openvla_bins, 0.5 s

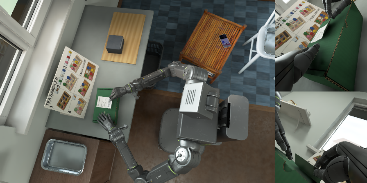R -175 50 1242, -74 50 44, -54 -5 -84, 0, tips 14 36 104, 20 45 105, 5 43 104, -9 36 47, -18 35 43. L -189 217 1248, -8 19 98, 68 72 -9, 26, tips 46 -87 63, 22 -121 81, 3 -131 83, -15 -122 82, -34 -103 71. Base. Camera 2095, -10 -29 -95

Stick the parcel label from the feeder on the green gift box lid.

128 128 128 128 128 128 0 128 128 128 128 128 128 128 131 130 128 128 128 128 128 128 128 128 128 128 128 128 77 128 128 128 128 128 128 128 129 130 128 128 128 128 128 128 128 128 128
